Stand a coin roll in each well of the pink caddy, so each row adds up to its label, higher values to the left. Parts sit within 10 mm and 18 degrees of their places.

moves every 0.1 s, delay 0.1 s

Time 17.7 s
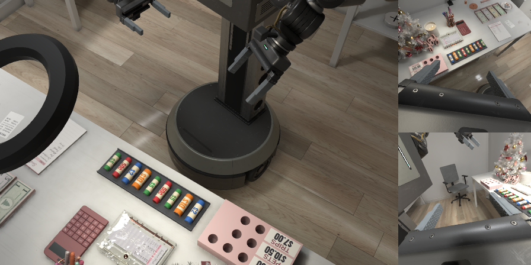C555 R465738524573510432432495427110e398752628 L523707432439573471469512594110e628650461

hold
R500498500 L500498500
R500492500e500492500 L500492500e500492500
R500484500e500484500 L500484500e500484500
R500477500e500478500 L500477500e500478500
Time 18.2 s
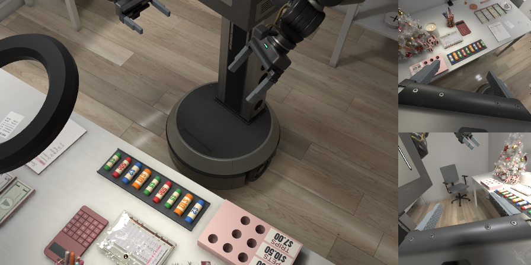C555 R465735524573510432432495427110e397751628 L523704432439573471469512594110e628649461

R500473501e498476498 L500473501e500475502
R500474500e498476499 L500474500e500476502
R500476500e499477499 L500476500e500477501
R500479500e501479500 L500479500e500479500
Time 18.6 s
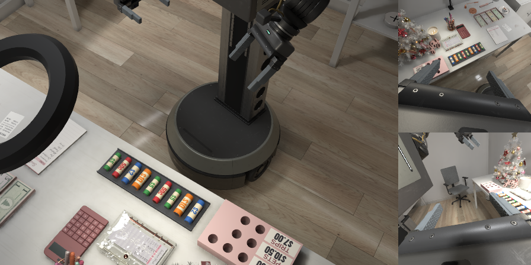C555 R465725524573510432432495427110e397741627 L523694432439573471469512594110e628639462

R500479500e500479500 L500478500e500478500
R500479500e500479500 L500479500e500479500
R500479500e500478500 L500478500e500479500
R500480500e501479501 L500480500e500479499
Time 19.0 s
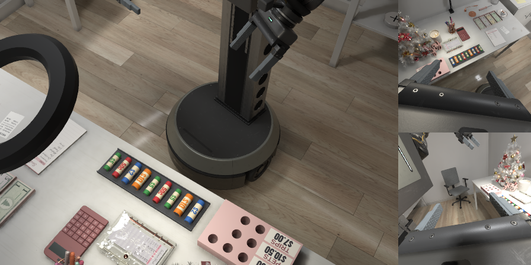C555 R465716524573510432432495427110e397732627 L523685432439573471469512594110e628630462

R500483500e502480502 L500483500e500481497
R500489500e503486503 L500490500e500487497
hold
hold
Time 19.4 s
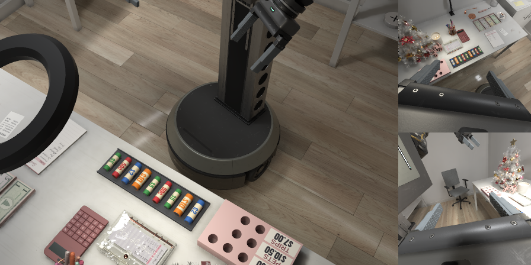C555 R465710524573510432432495427110e397724628 L523679432439573471469512594110e628622461

hold
hold
hold
hold
L500500498500499501500
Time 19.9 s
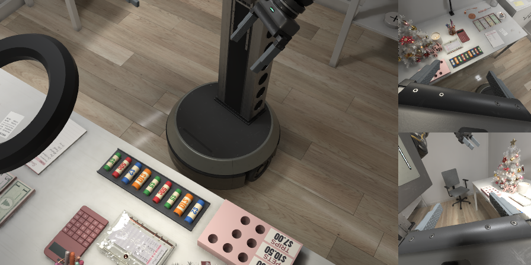C555 R465710524573510432432495427110e397724628 L523679432439573471469512594110e628622461

L501501493501497502500
L501504485502494505500
L502508476504491507500
L504513469505489509500
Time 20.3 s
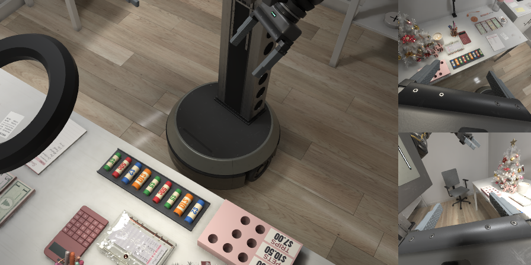C555 R465710524573510432432495427110e397724628 L524680428437571469463509593110e629625459

L505520463506486510500
L504528460507484510500
L503538459509483509500e500545480
L501549460510482507500e496552477
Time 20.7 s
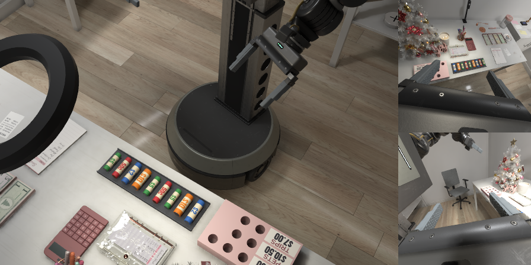C555 R465710524573511432432495427110e397724628 L525690412434565462445493584110e631641453

L497559463510483505500e489555475
L492569468510484503500e482556473
L487574476509485500500e475557473
L483578485508487496500e468555474
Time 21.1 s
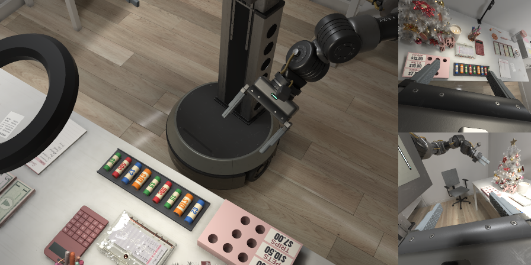C555 R465710524573511432432495427110e397724628 L523715398439567458429477567110e627663443

L478576493506490493500e462549475
L475574500505493491500e457541476
L474568505503495490500e455535479
L476558507501497489500e456529482
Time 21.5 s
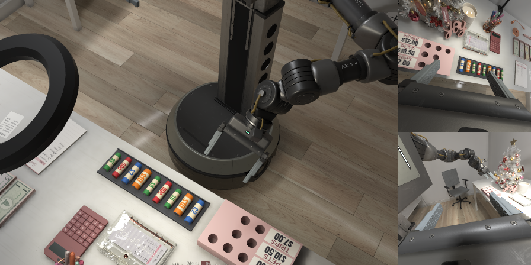C555 R465710524573511432432495427110e398724628 L514746395452576457419479555110e612683433

L478550508499499489500e457523485
L481540508497500490500e460519489
L484531507496501491500e466513491
L488523506497501493500e472509494
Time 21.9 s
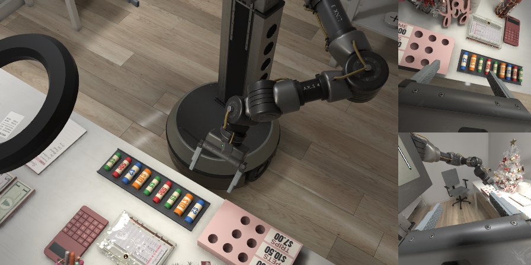C555 R465710524573510432432495427110e397724628 L505766398464582455416492554110e594693427

L492515503497501495500e480505496
L495508502498501497500
L498503501
hold
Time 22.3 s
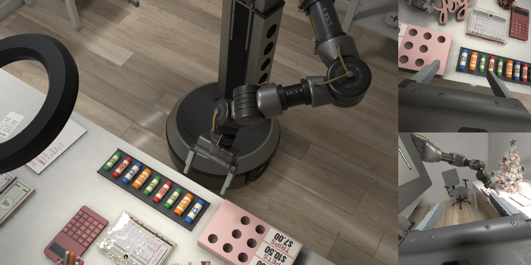C555 R465710524573510432432495427110e397724628 L502771399468582453417500555110e586696425

hold
hold
L500504500500500499479
L500510500500500499460
L500517500500500499460
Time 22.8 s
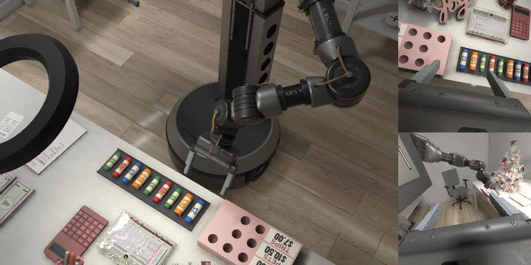C555 R465710524573510432432495427110e397724628 L502772399469582453417500555110e585696425

L500522500500500500460
L500525500500500500460
L500523500500500500460
L500518501500500500468
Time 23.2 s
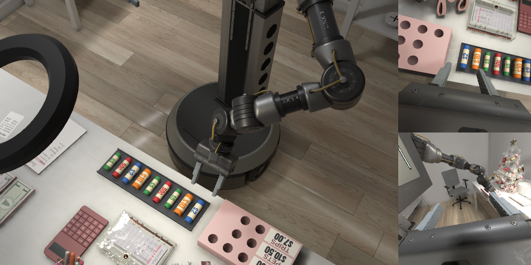C555 R465710524573510432432495427110e397724628 L502782399469583453417501555053e584700426

L500513501
L501507500
hold
hold
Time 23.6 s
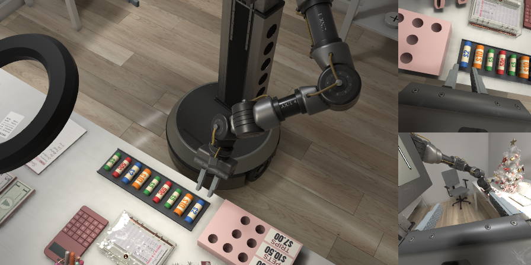C555 R465710524573510432432495427110e397724628 L502786399469583453417501555028e584703427

hold
L497506497500500501500
L494513493
L492519490500500501500
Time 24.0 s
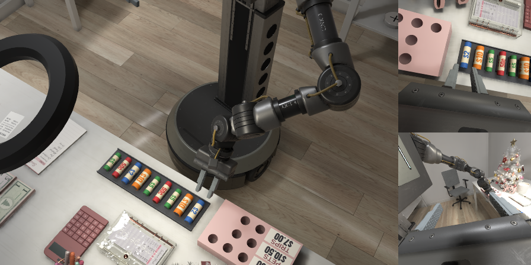C555 R465710524573510432432495427110e397724628 L501788398469582453417500555028e583704427

L492519489
L493518490
L494514492
L496510495
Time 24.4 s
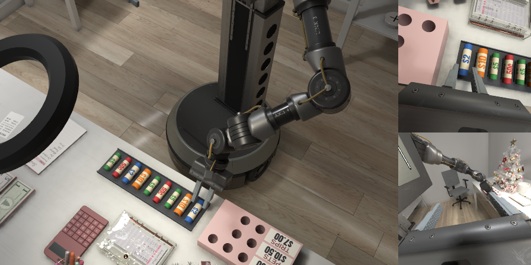C555 R465710524573510432432495427110e397724628 L498796394468582453417500555028e579708428

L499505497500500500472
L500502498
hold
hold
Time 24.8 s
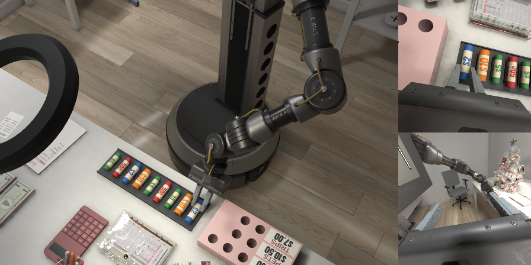C555 R465710524573510432432495427110e397724628 L498798393468582453417500555021e577709429

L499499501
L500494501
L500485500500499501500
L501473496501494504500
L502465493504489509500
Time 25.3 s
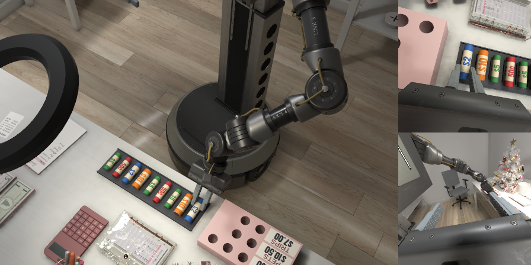C555 R465710524573510432432495427110e397724628 L498795393468582453416499555021e578708428

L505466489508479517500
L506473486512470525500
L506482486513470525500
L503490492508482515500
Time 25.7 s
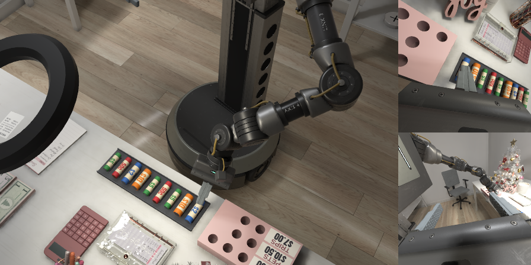C555 R465710524573510432432495427110e397724628 L499782389463579452408475528000e585704428

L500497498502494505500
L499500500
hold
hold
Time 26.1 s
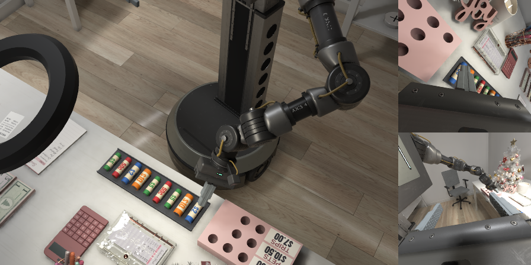C555 R465710524573510432432495427110e397724628 L500780387460578451409461511000e588704429

L501499502499503497527
L500499505497507494500
L500504512494514488500
L501511518492520483500
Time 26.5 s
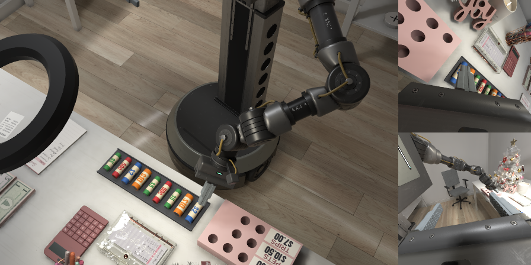C555 R465710524573510432432495427110e397724628 L500779387461578451408465516003e588703428

L501515521491523481500
L502516520492522482500
L501513515494517486500
L501509508496511491500
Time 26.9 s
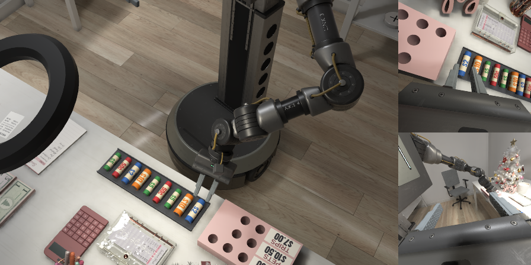C555 R465710524573510432432495427110e397724628 L500785395467581452412491546027e585704428

L501505503
L500502501
hold
hold
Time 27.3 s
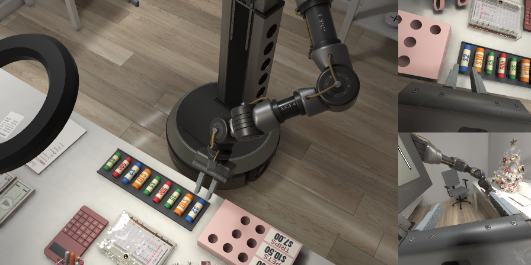C555 R465710524573510432432495427110e397724628 L501787397469582452416500555027e583705428

hold
L498505497
L495511494500501499500
L494517491
L493518489
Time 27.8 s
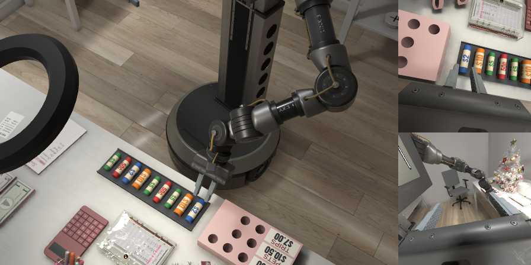C555 R465710524573510432432495427110e397724628 L500790396469582453417500555027e581706428

L494517490
L495513492
L497508496
L499505498
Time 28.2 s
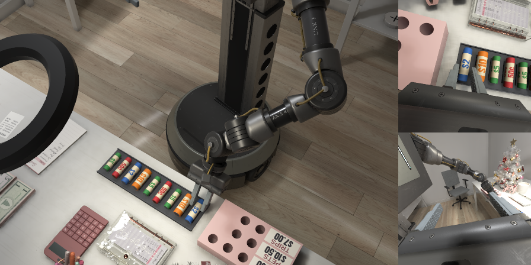C555 R465710524573510432432495427110e397724628 L497796392469583453417500556027e577710429

L500502499
hold
hold
L499499500500500500473
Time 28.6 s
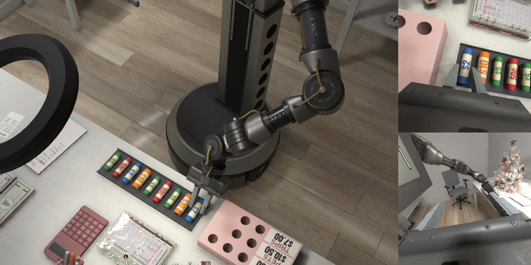C555 R465710524573510432432495427110e397724628 L497798392469583453417500555027e576711429

hold
L500500500
hold
hold
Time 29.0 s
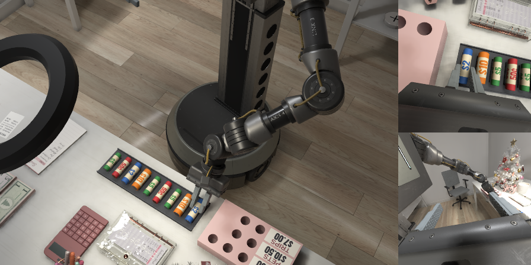C555 R465710524573510432432495427110e397724628 L497798392469583453417501555021e576710429

hold
L500494500
L500486499501499502500
L501473495502495505500
L503465493504489509500
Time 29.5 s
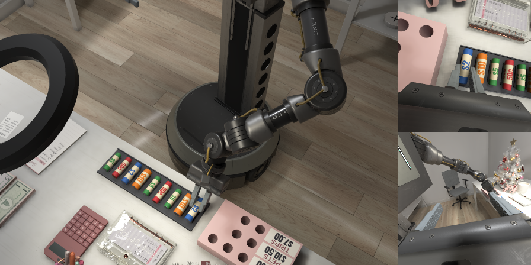C555 R465710524573510432432495427110e397724628 L497794391468583453416498554021e577709428

L504466490507479518500
L506473487511470525500
L507480485515465529500
L507483484516465530500
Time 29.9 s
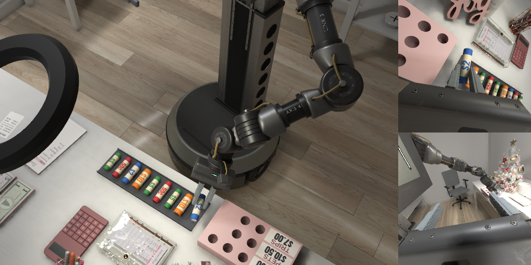C555 R465710524573510432432495427110e397724628 L498782387462579452408469522021e585705428

L507487485517466531500e519499506
L507489485518467531500
L507490485520468531500
L507492484522468531500
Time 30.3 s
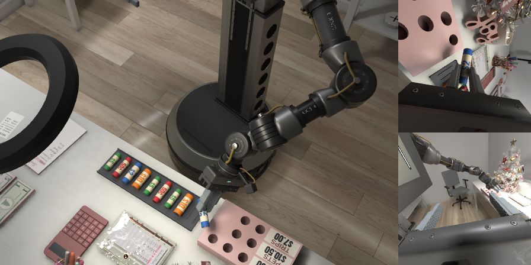C555 R465710524573510432432495427110e398724628 L501777380452573451432434468021e593705431

L507493484523469531500
L507495485524471530500
L507496486526472530500
L507497486527472530500
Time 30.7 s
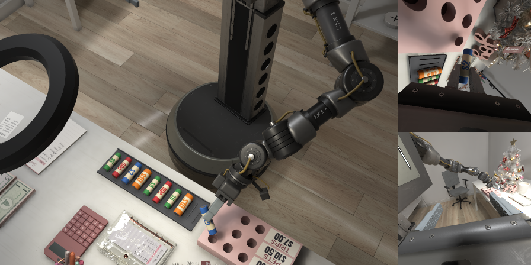C555 R465710524573510432432495427110e398724628 L504774374443566452486434426021e598707434

L506498487529473530500
L506500487529475529500
L505502489527478525500
L504505492523482521500e498509504
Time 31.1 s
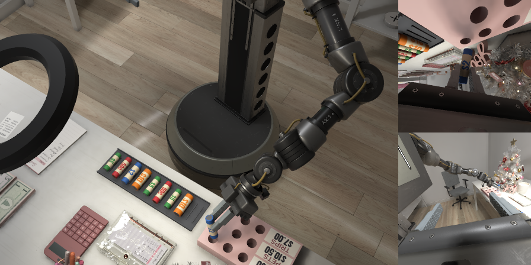C555 R465710524573510432432495427110e398724628 L507774368433560455537475411021e599712437

L502507495515489513500
L502508497508494507500
L501505499
hold
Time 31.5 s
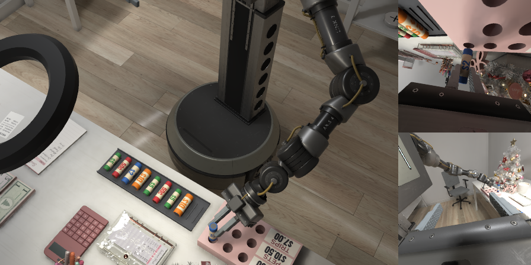C555 R465710524573510432432495427110e397724628 L508777366430557457552500415021e598715438

hold
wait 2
L500503501500500501500
L500506501499500501500
L500512501
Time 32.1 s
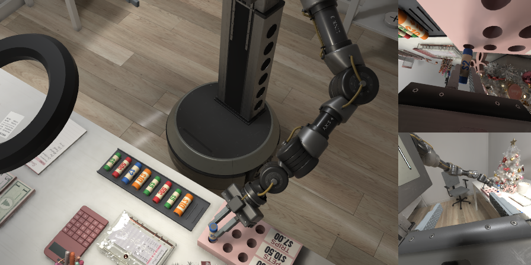C555 R465710524573510432432495427110e397724628 L508778366430557457552500415021e598716438

L500516500
L500517500
L500514501
L501510501
